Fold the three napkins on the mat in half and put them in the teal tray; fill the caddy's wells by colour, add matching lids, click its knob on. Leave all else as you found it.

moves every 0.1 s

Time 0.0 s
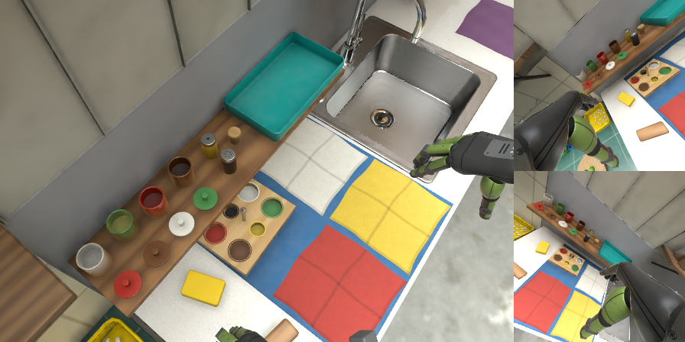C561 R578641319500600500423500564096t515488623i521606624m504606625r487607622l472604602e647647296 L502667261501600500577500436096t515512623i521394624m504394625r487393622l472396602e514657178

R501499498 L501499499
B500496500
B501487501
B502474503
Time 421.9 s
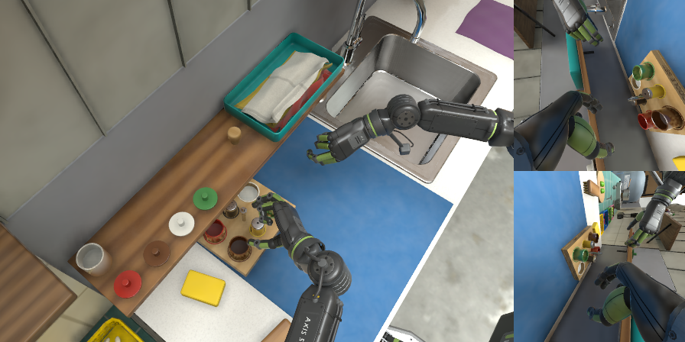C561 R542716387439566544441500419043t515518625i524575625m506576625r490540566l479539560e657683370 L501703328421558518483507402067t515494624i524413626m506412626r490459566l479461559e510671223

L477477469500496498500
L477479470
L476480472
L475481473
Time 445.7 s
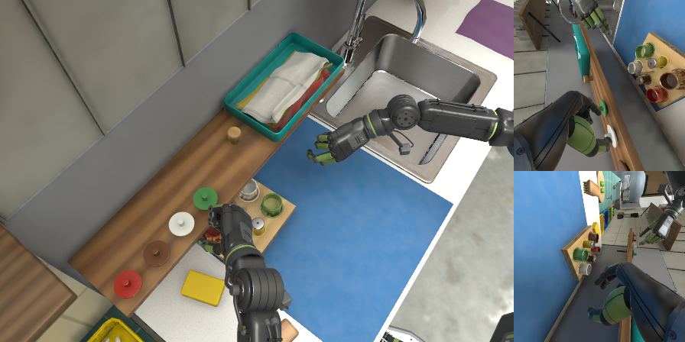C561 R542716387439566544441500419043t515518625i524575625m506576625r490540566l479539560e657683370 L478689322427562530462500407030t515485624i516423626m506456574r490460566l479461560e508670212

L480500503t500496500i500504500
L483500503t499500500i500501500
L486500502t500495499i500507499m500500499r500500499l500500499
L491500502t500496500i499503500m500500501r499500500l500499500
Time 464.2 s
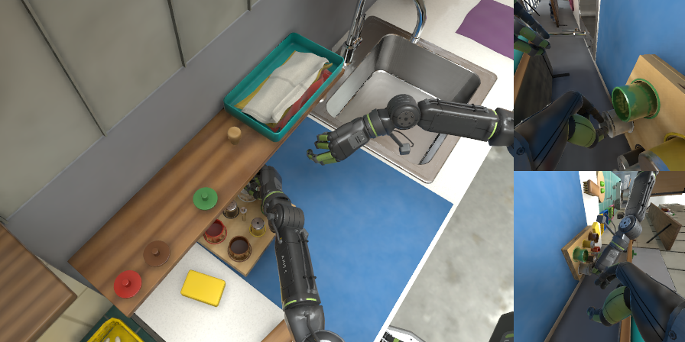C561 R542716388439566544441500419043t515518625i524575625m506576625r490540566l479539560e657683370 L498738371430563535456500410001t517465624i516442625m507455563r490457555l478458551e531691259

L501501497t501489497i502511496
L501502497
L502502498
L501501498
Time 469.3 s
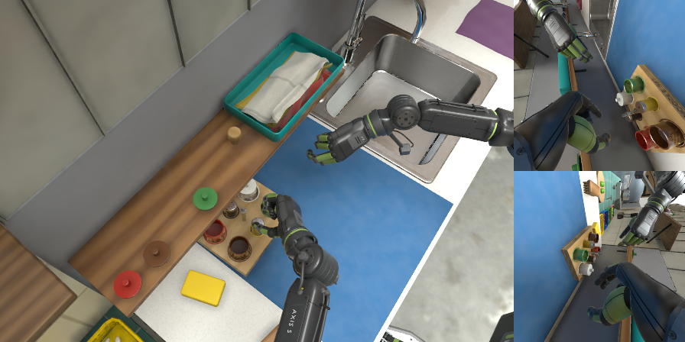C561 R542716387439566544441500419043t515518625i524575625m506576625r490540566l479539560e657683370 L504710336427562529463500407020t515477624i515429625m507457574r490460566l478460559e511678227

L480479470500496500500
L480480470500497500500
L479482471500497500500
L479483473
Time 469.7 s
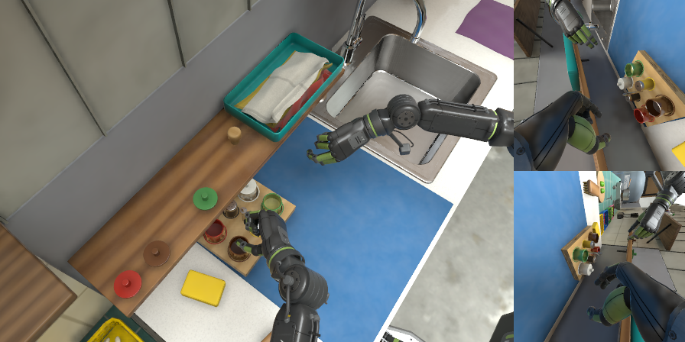C561 R542716387439566544441500419043t515518625i524575625m506576625r490540566l479539560e657683370 L495702323426562526467500405020t515477624i515429625m507457574r490460566l478460559e508674215

L479485474e498491475
L477484473e499492473
L476484473e500494474
L476485473e501495477
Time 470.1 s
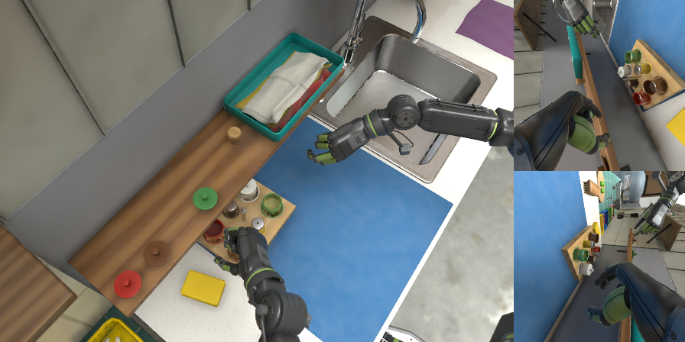C561 R542716388439566544441500419043t515518625i524575625m506576625r490540566l479539560e657683370 L486697313426562526467500405020t515477624i515429625m507457574r490460566l478460559e508671203

L476485473e502495477
L475487474e502497480
L476488476e502499483
L477489478e503497484
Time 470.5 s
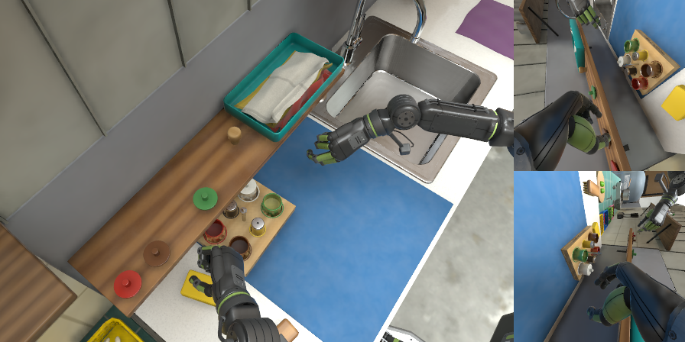C561 R542716387439566544441500419043t515518625i524575625m506576625r490540566l479539560e657683370 L473691301426562526467500405020t515477624i515429625m507457574r490460566l478460559e509669193

L478491479e503498486
L480493481e502501489
L481494484
L480498489
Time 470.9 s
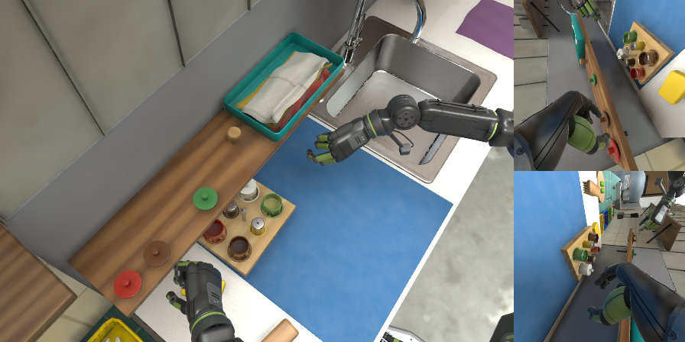C561 R542716387439566544441500419043t515518625i524575625m506576625r490540566l479539560e657683370 L465688294426562526467500405020t515477624i515429625m507457574r490460566l478460559e510669188

L478500492
L476500496
L475500498
L475501500500501500500
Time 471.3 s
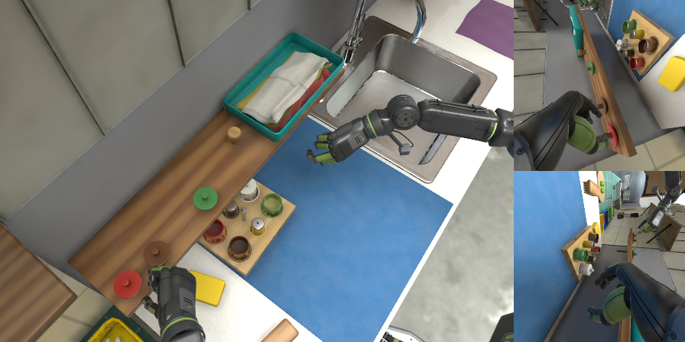C561 R542716387439566544441500419043t515518625i524575625m506576625r490540566l479539560e657683370 L452689292426562526467500405020t515477624i515429625m507457574r490460566l478460559e510670190

L478501501
L483500501
L490499501
L496499500
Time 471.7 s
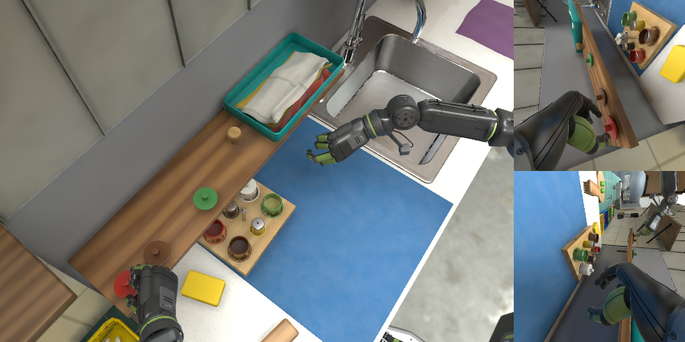C561 R542716387439566544441500419043t515518625i524575625m506576625r490540566l479539560e657683370 L445689293426562526467500406020t515477624i515429625m507457574r490460566l478460559e509671194

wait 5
L501499500
hold
hold
hold
L500500500i500501500
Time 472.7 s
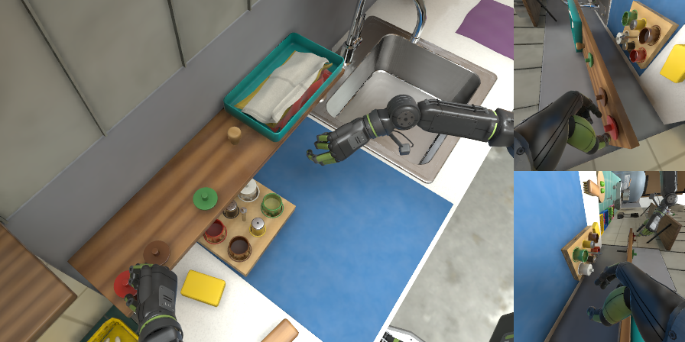C561 R542716387439566544441500419043t515518625i524575625m506576625r490540566l479539560e657683370 L445689293426562526467500406020t515477624i515429625m507457574r490460566l478460559e509671195

L498501500t500499500
L496503501t500494499i500506499r500500499l501500500
L495503501t499500500i499500500r500499500l501501501
L495503501t500493499i500507499m499500499r500500499l501500500
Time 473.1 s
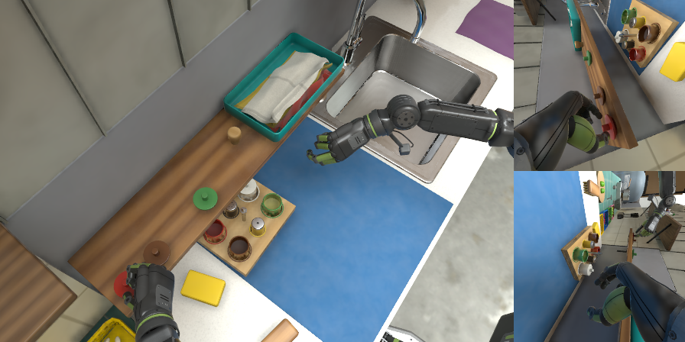C561 R542716387439566544441500419043t515518625i524575625m506576625r490540566l479539560e657683370 L444691294426562526467500406016t515475624i515432625m507457574r490460565l479460559e508672197

L495502501t500502500i500499500m499500501r500500501
L496502501t501496499i501505499m499500500r499500500
L498501501t500502501i500499501m500500501r500500501
L498500500t500496500i500505500m500500499r500500499
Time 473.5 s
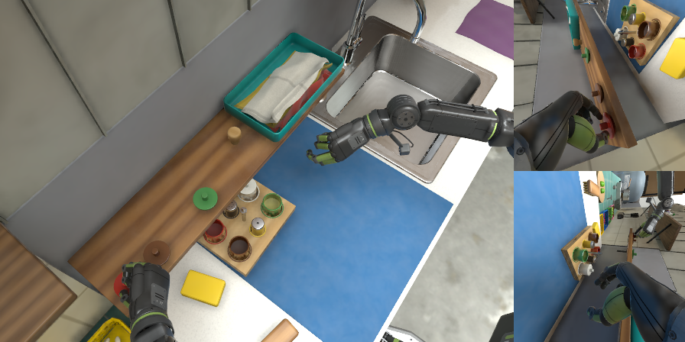C561 R542716387439566544441500419043t515518625i524575625m506576625r490540566l479539560e657683370 L441692295426562526467500406012t515473624i516434625m506457574r490460566l479460559e508673199

L498500500t499502501i499498501m500500501r500500501
Lt500501500
L500499500
Ll500501501
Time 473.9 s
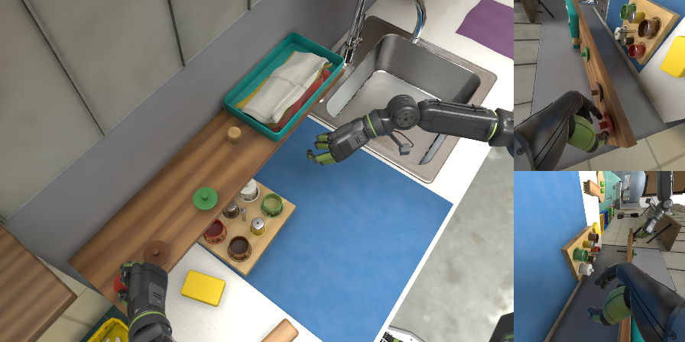C561 R542716387439566544441500419043t515518625i524575625m506576625r490540566l479539560e657683370 L440693295426562526467500406014t515474624i515433626m506457575r490460567l479460559e508673200

hold
Lr500500499
hold
Lt500496500i500507499
Li500507500
hold
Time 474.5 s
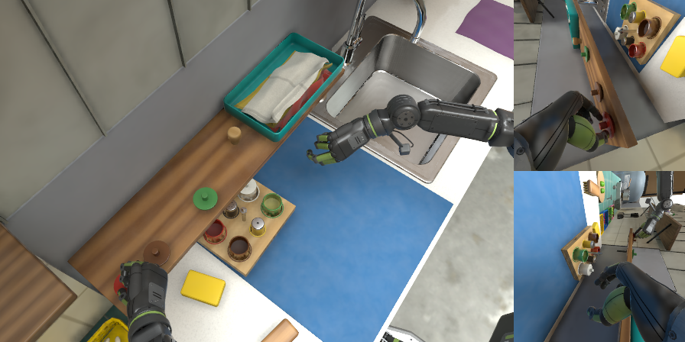C561 R542716387439566544441500419043t515518625i524575625m506576625r490540566l479539560e657683370 L440693295426562526467500406011t515472624i515436625m506457575r490460566l479461560e508673200

Lt500497500i501505500
Lt500497501i501506500
Li501506500
Lt499500500i500502500
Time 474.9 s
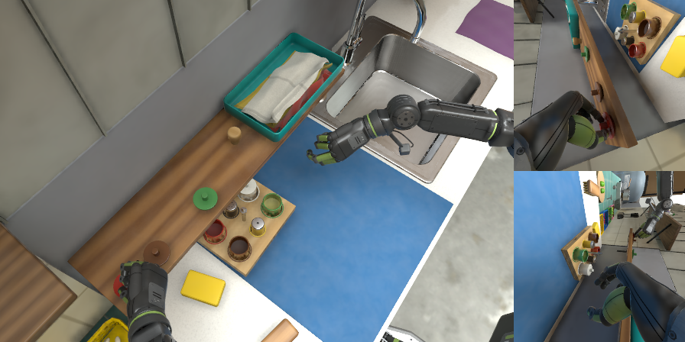C561 R542716387439566544441500419043t515518625i524575625m506576625r490540566l479539560e657683370 L440693295426562526467500406004t515469625i516442626m506457575r490460566l479461560e508673200

Lt501494498i501506498m500500499l500499499
Lt501488496i502511495m500500497r500500497l501500497
Lt501485495i502514494l501500497
Lm500500497r500500497l501500497
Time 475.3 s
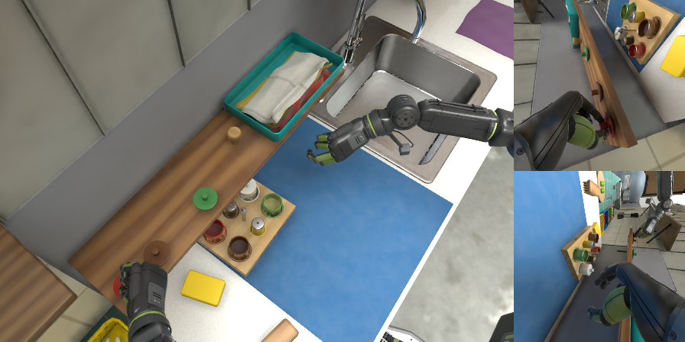C561 R542716387439566544441500419043t515518625i524575625m506576625r490540566l479539560e657683370 L440693295426562526467500406002t515467624i516444625m506457572r490460564l479461557e508673200

Lt501485495i502514495m500500497r500500497l501500497
Lm500500497r500500497
Lm500500497r500500497l500500498
Lt502486496m500500497r500499497l500500498
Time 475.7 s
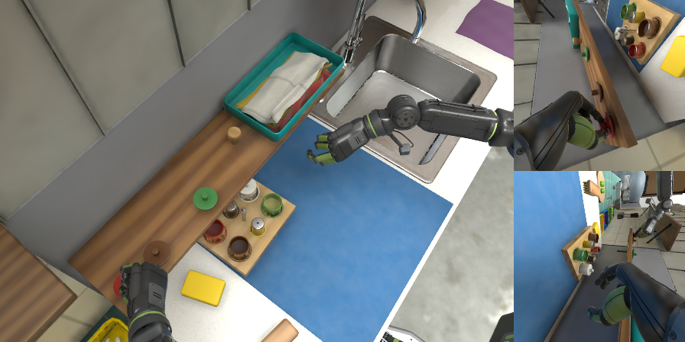C561 R542716387439566544441500419043t515518625i524575625m506576625r490540566l479539560e657683370 L440693295426562526467500406002t515467624i516444626m506456568r490460560l479461554e508673200

hold
Lm500500497r500499498l500499498
hold
L502497498m500500497r500499498
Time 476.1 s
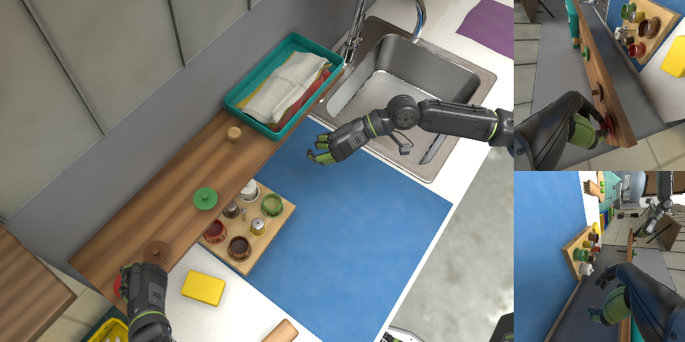C561 R542716387439566544441500419043t515518625i524575625m506576625r490540566l479539560e657683370 L440693295426562526467500406002t515467624i516444625m506456565r490459557l479460552e508673200

L503494498
L504492498m500499498r499499499l500499499
L504492498
L503492498
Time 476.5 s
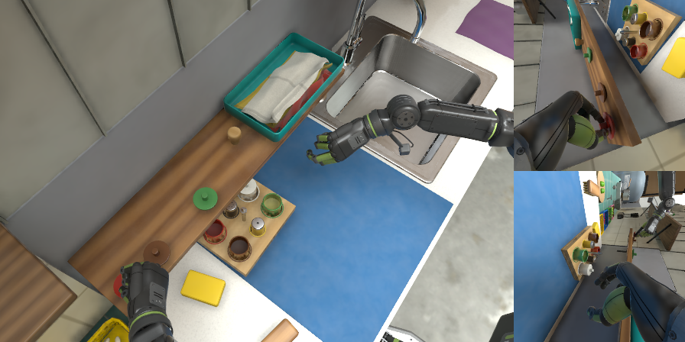C561 R542716387439566544441500419043t515518625i524575625m506576625r490540566l479539560e657683370 L441690295426562526467500406003t515467624i516444626m506455563r490458556l478459551e508672199

L503493498r500498499l500499500
hold
hold
hold
L509497497e501496495
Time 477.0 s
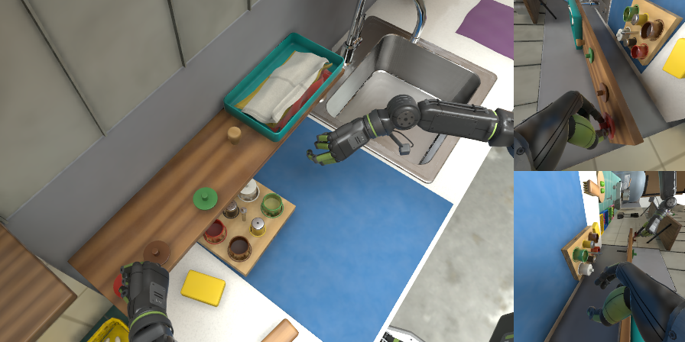C561 R542716387439566544441500419043t515518625i524575625m506576625r490540566l479539560e657683370 L441689295426562526467500406003t515467624i516444626m506455563r490457555l478458551e508672199

L517496496
L524496495
L529498495
L529500496
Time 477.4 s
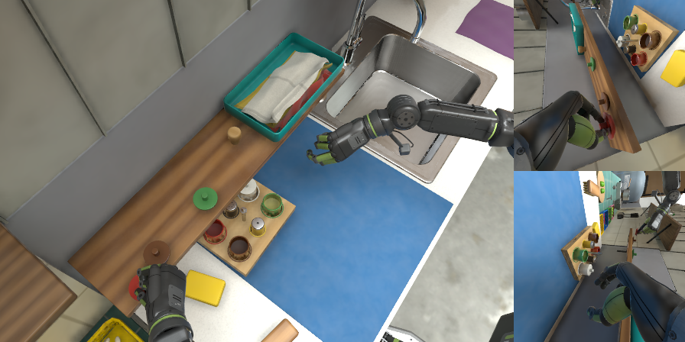C561 R542716387439566544441500419043t515518625i524575625m506576625r490540566l479539560e657683370 L451688293426562526467500406003t515467624i516444626m506455563r490457555l478458551e509670192

L527502499
L526504501
L526506503
L525507505
